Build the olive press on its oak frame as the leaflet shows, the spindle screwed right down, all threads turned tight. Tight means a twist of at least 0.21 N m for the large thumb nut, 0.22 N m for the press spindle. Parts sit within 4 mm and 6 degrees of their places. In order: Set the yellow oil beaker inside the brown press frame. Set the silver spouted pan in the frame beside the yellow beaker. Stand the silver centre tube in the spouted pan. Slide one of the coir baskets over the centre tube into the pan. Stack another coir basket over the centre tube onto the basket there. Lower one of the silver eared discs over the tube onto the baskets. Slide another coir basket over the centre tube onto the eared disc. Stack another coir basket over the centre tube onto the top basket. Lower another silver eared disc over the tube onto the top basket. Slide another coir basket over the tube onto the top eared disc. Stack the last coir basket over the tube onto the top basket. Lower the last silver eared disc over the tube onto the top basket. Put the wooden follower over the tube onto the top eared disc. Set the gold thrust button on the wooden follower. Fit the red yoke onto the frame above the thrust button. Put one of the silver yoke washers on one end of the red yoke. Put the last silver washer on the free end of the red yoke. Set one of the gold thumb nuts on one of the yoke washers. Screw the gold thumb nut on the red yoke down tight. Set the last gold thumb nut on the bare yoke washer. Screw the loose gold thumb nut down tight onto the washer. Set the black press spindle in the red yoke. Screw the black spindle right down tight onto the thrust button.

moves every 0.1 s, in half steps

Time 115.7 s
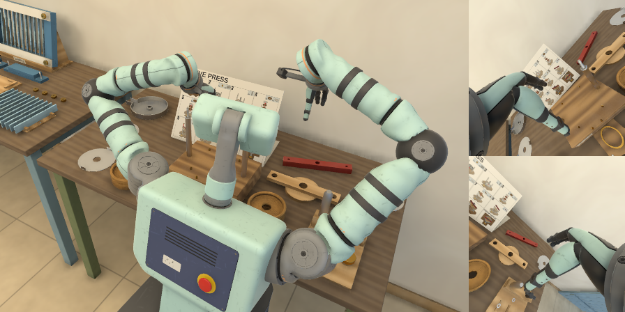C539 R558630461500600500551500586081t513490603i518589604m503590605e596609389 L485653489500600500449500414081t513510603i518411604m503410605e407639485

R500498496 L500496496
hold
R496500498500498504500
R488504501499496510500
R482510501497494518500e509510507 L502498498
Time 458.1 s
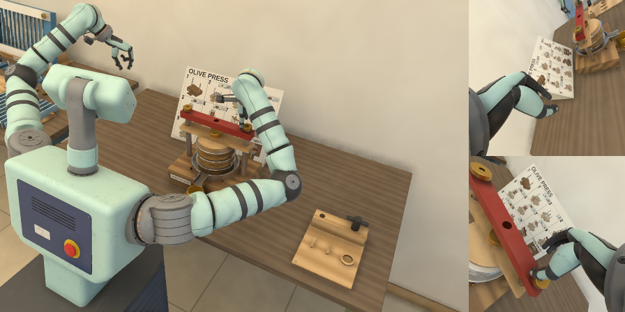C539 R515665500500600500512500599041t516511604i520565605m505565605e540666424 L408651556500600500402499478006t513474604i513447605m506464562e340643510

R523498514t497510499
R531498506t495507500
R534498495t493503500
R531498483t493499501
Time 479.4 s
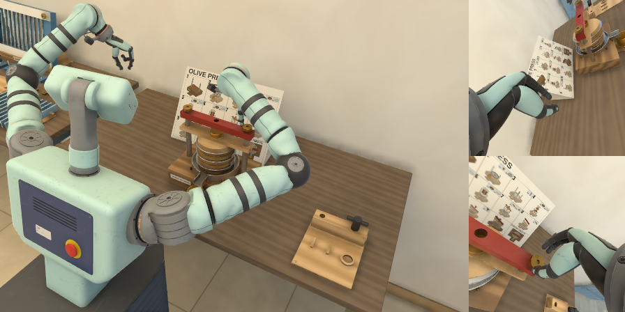C539 R517660492500600500561501579038t513514605i520565606m506565606e542648418 L409651556499600500402499478006t513474604i513447605m506464562e340643511

R500498498500488500500
R502498496500488500500
R500496496500488500500e502522504
R500496496502490500500
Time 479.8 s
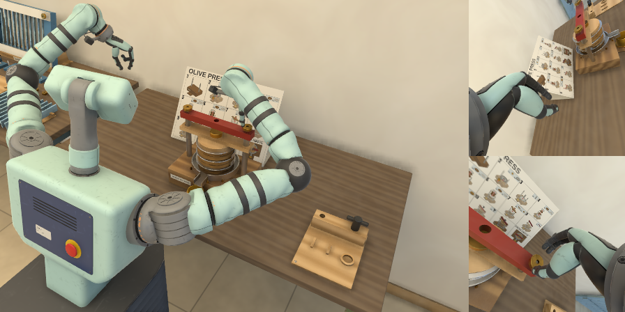C539 R517660492500600500553501585038t513514605i520565606m506565606e542651418 L409651556499600500402499478006t513474604i513447605m506464562e340643511

R500498498500490500500
R502498498500488500500
R502498498500488500500
R500498496500490500500
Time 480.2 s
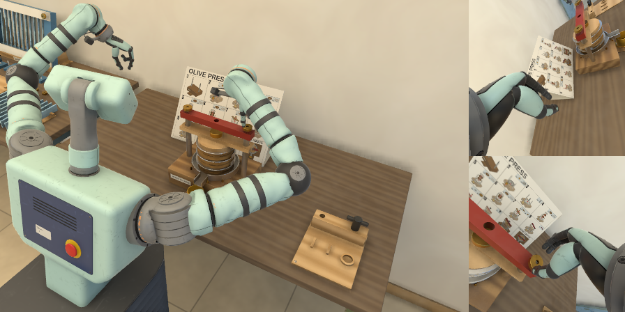C539 R517660492500600500546500589038t513514605i520565606m506565606e543654418 L409651556499600500402499478006t513474604i513447605m506464562e340643511

R500498496500490500500
R500496496500488500500
R500496498500488500500
R500498498500490500500
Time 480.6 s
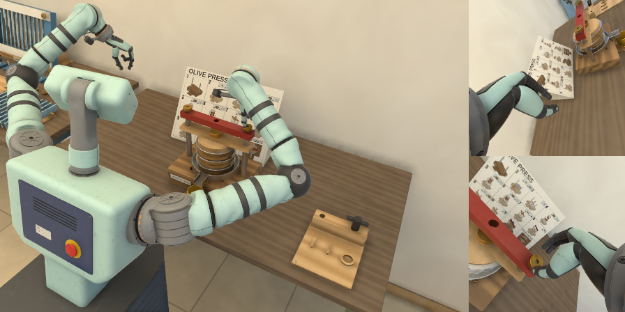C539 R517660492500600500538500592038t513514605i520565606m506565606e543656417 L409651556499600500402499478006t513474604i513447605m506464562e340643511

R500498498500490500500
R500496496502488500500
R500498496502488500500
R500498498500490500500
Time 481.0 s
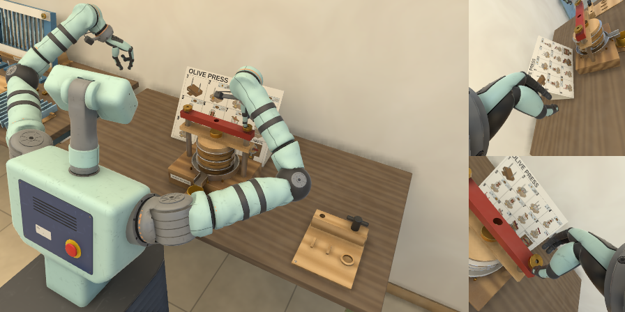C539 R518661492500600500530500595038t513514605i520565606m506565606e543658417 L409651556499600500402499478006t513474604i513447605m506464562e340643511

R500496498500490500500
R500498498500488500500
R500498496500488500500
R502498496500488500500
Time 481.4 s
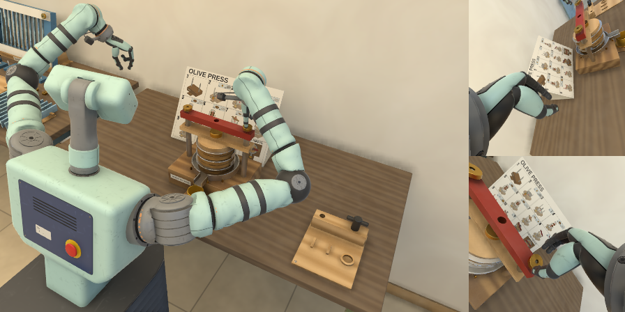C539 R518661492500600500522500598038t513514605i520565606m506565606e543660417 L409651556499600500402499478006t513474604i513447605m506464562e340643511

R502496496500488500500e497518510
R500496498500490500500
R500498498500492500500
hold
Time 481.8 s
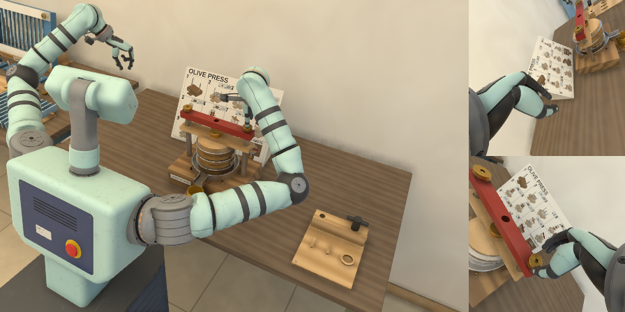C539 R518661492500600500514500599038t513514605i520565606m506565606e543662418 L409651556499600500402499478006t513474604i513447605m506464562e340643511

R500496496500498500500
hold
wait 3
R500498498
R502498496
